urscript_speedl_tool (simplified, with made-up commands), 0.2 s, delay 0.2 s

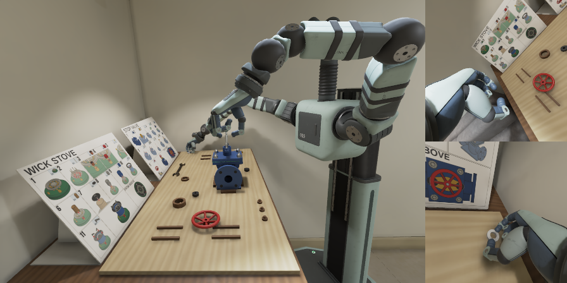R -180 407 1346, -28 93 -25, -66 0 75, 10, tips 14 23 90, 15 54 92, 5 36 54, -8 34 50. L 27 119 498, 1 100 0, 100 -1 0, 11, tips 14 -22 91, 14 -57 92, 5 -36 62, -8 -34 55. Base. Camera 417, -2 24 97, 100 6 0

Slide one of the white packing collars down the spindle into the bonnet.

right: speedl(in_tool([0.037, -0.008, -0.083, 0.01, 0.02, -0.04]), a=5)
right: rq_move(255)
right: set_thumb([0.000, 0.000, 0.000])
right: set_index([0.000, 0.000, 0.000])
right: set_middle([0.000, 0.005, -0.002])
right: set_ring([0.000, 0.005, -0.003])
left: speedl(in_tool([0.001, -0.002, 0.000, 0.00, 0.00, 0.00]), a=5)
left: rq_move(219)
left: set_thumb([0.000, 0.000, 0.000])
left: set_index([0.000, 0.000, 0.000])
left: set_middle([0.000, 0.000, 0.000])
left: set_ring([0.000, 0.000, 0.000])
set_base([0.000, 0.000, 0.00])
